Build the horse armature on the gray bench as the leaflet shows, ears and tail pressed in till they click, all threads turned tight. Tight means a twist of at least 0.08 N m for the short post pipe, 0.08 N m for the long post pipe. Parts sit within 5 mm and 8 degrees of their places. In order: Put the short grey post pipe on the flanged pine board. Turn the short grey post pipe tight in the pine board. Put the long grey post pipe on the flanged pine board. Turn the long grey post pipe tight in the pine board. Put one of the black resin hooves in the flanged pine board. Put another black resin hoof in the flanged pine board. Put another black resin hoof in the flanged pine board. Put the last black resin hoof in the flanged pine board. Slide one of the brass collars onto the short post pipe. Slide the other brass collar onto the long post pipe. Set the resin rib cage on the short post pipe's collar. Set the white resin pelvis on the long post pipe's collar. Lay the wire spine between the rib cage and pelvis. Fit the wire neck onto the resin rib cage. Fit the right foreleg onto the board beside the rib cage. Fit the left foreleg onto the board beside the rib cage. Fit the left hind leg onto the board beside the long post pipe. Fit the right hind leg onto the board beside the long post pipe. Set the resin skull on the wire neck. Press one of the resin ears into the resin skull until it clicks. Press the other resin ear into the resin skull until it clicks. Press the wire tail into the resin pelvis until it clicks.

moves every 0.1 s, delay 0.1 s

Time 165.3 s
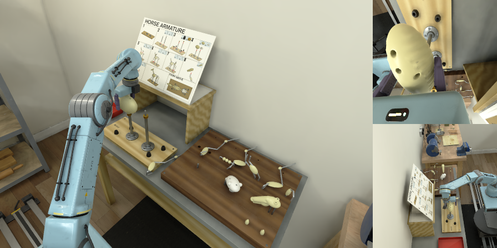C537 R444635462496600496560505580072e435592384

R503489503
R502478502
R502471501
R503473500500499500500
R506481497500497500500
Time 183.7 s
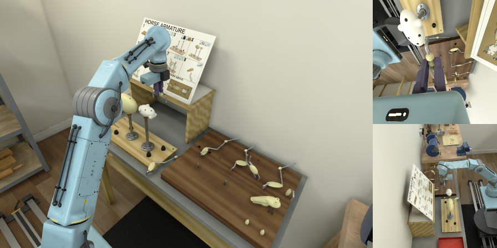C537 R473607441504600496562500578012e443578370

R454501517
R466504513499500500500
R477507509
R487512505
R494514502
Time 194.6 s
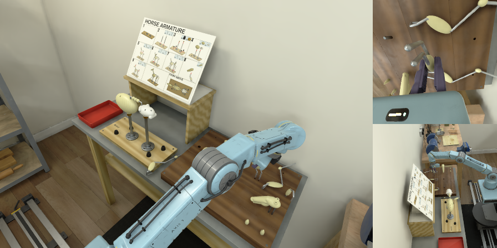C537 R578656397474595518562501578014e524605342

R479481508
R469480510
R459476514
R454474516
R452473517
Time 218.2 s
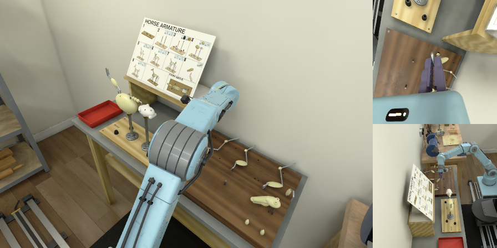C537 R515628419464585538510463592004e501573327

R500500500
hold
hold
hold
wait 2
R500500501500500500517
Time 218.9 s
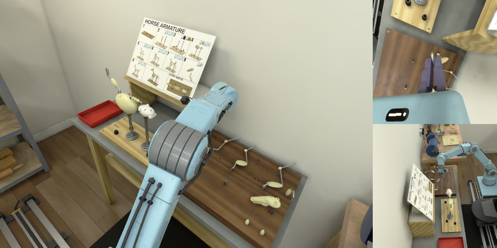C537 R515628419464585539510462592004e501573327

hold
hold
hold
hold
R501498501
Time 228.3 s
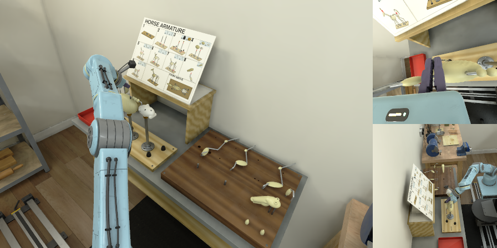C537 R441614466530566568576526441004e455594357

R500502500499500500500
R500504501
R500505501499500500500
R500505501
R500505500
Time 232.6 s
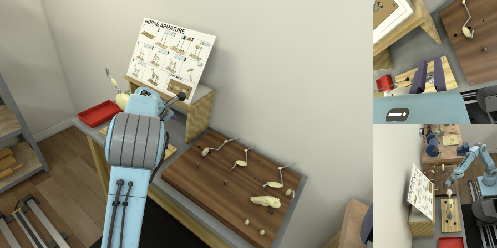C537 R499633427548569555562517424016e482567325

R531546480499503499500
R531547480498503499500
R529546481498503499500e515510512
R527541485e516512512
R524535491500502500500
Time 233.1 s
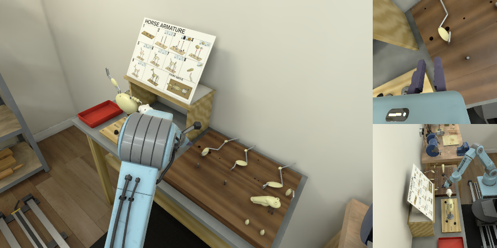C537 R514656418552569551559515420019e487570329

R518526498
R514519504
R509511504
R503504502
hold
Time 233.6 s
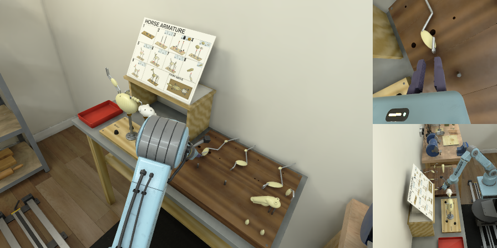C537 R524670417553569550557515419019e493577336

hold
R505505503499499500500
R510510506499497500492
R510511508
R507508507500498500500
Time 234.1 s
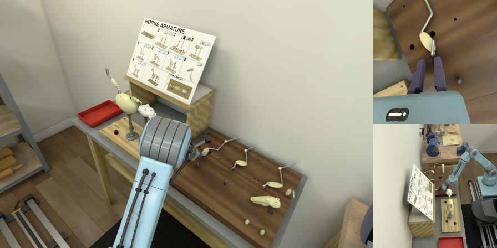C537 R526672419552569550559514420016e494578337

R503504505
hold
hold
R500500500500500500489
hold
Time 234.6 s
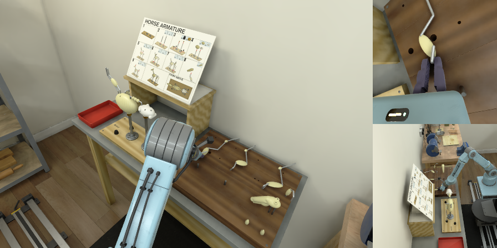C537 R527674421551569551560514421011e496580339

hold
hold
hold
hold
hold
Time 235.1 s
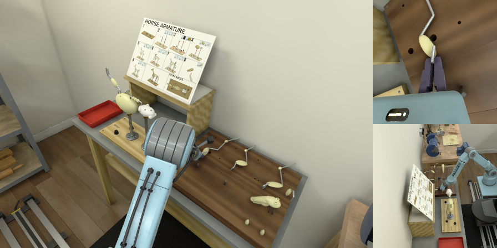C537 R527674421551569551560514421004e496580339

hold
R500490500
R499478499501500500500
R498467498503500503500
R497460497507500508500
R495456493513500515500
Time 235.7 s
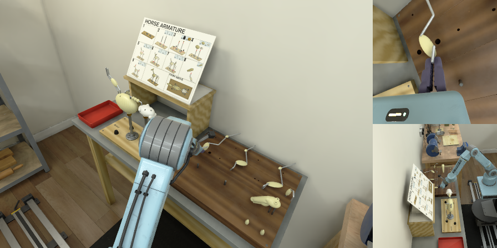C537 R527661420547570555559521422004e494574331

R492455490518499520500
R491456489519498522500
R491457489518498523500
R492460490516498521500
R492462490513497520500
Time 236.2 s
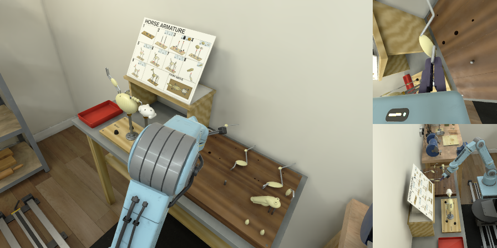C537 R522638414518562576543565437004e495563309

R492464491510496519500
R492461489510495521500
R493458487510495523500
R495463490506494525500
R498474494501492525500
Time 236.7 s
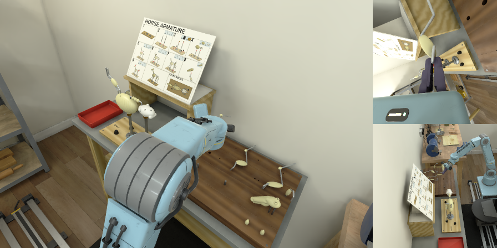C537 R518617408487551585516586451004e491559299

R502487498495490526500
R506496501490489528500
R508501502485489525500e532517524
R509502502480489522500e530520530
R507505502479489518500
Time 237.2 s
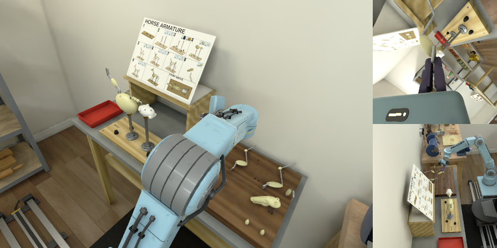C537 R521613408449555566490572432004e505566308

R508509501479490515500
R507513501483493510500
R503517500490496505500
R500514499496498502500
R500507500
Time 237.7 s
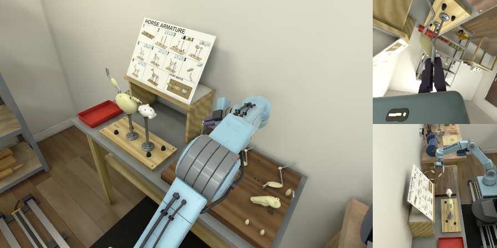C537 R523620409434560545489551414004e515575318

hold
hold
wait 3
R501500499
hold
hold
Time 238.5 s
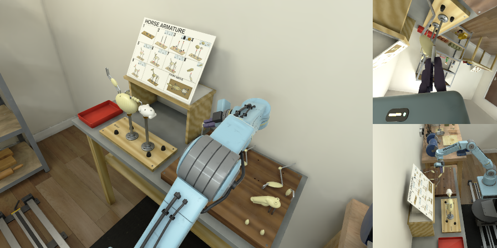C537 R523621408434560544489550414004e515575318

hold
hold
R500502501501501501500
R500504502
R500505501501500501500
R499505501502500500500
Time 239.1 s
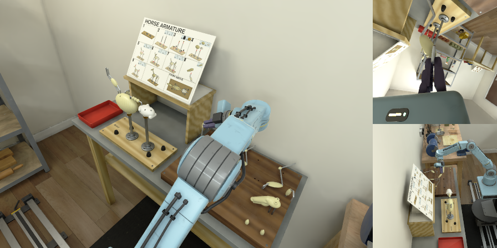C537 R523622409433559545488551415004e516576318

R500504501
R500504501
R500506501
R500506501
R500505500
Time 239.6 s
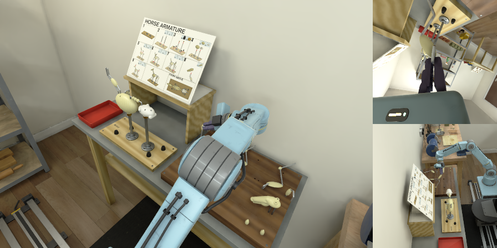C537 R523624409433559546487552416004e516576319

R500505500
R500505501
R500505501
R500505501
R500505501
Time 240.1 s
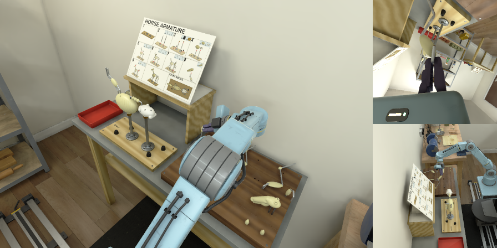C537 R523627410433559546488552416004e516577319

R500505501
R500505500
R500505500
R500505501
R500503501
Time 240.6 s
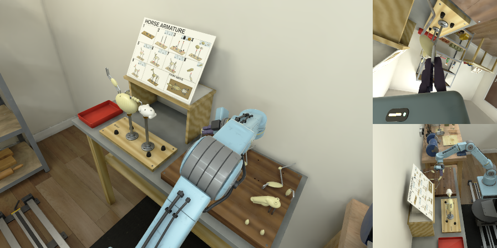C537 R523630410433559546488552416004e517577320

hold
R500500500
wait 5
R500500500500500500517
hold
hold
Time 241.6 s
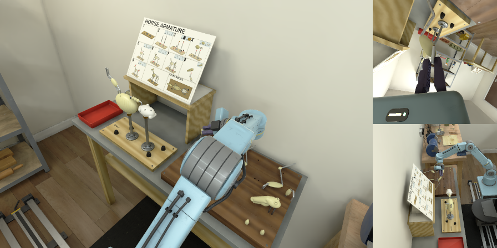C537 R523630410433559546488552416020e517577320

hold
R500500499
R501500497
R503499494
R507496492
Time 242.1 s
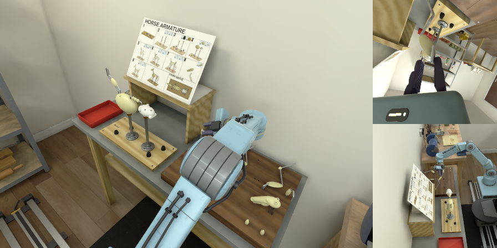C537 R524630409433559546488552416023e517577320

R509492492
R509491493
R508493494
hold
R501499499
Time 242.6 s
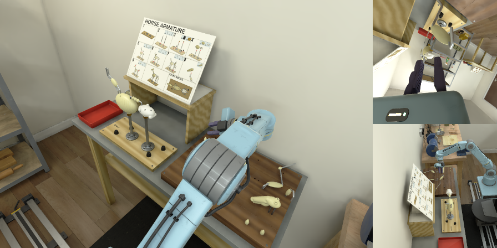C537 R528627406434559546487552416023e518577318

hold
hold
R498500505502509497500
R495500509504519494500
R493499510505524491500
R495500510505526489500
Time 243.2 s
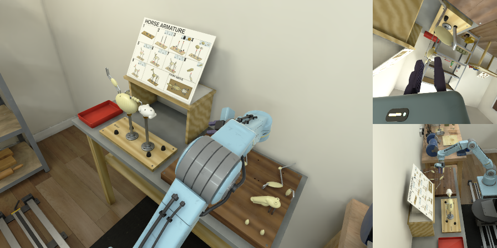C537 R526627408446560559476557421023e509570314

R495500510505526487500
R495500509505525485500
R496500507503521485500
R496500505501518485500
R497502505500517485500
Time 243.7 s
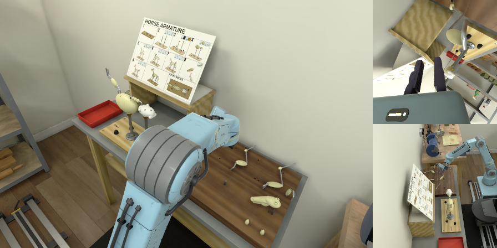C537 R524626413491560579462571441023e492561308

R496505506500517483500
R495509506498517482500
R494516505495518481500
R494521505493518481500
R494525504492518481500
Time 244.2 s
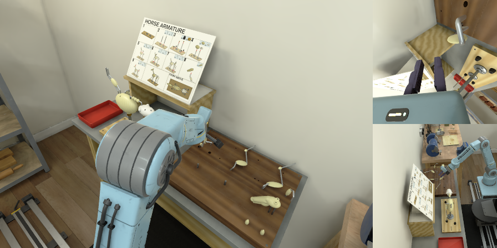C537 R522631415536558573470582451023e482561313

R494528504491519481500
R494528504490520481500
R493529504490521480497
R492529503490522480500
R492529503490523480500
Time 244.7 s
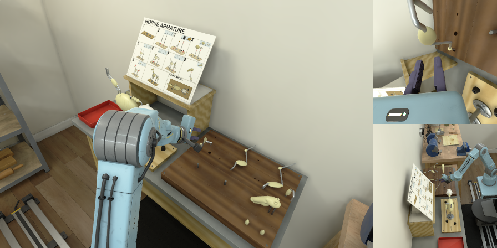C537 R519644417573548548480583448021e474569330

R495526502492521482500
R500522502494518485500
R507517501495513490500
R512513502497507494500
R511506501
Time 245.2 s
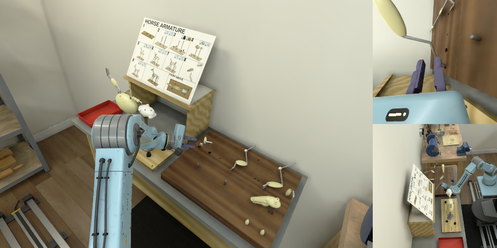C537 R519657418596526512485581443020e462590354

R506502500
R501500500
hold
hold
hold
R506501502500500500497e507502502
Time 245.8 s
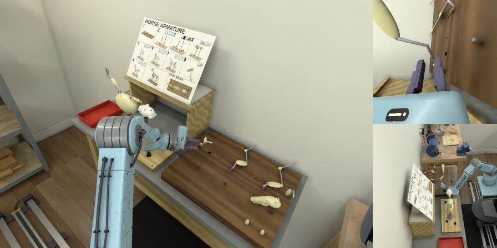C537 R521658419596525512486581443020e463590354

R513502504499500499491
R515502504
R512500503
R507500501
hold
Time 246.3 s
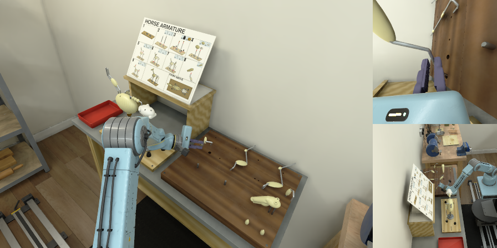C537 R527659420596524511486581443011e467592356

hold
R500499500500500500489
hold
R500500500
hold
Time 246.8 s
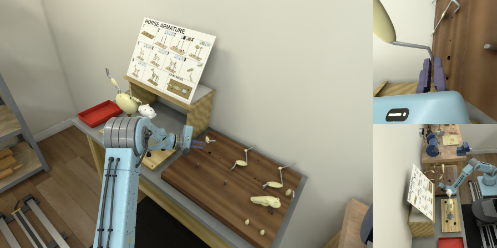C537 R527659420596524511486581443005e467592356

hold
hold
hold
hold
R500492497
R501484492
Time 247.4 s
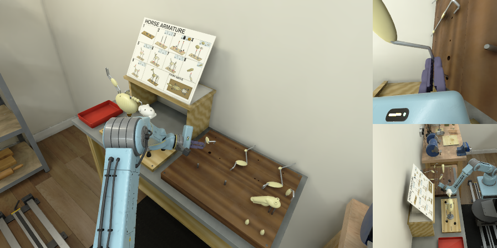C537 R527658420596524511486581442004e467592356

R501476488
R500475488
R496479490500499500500
R490484493499498499500
R479489498498496498500
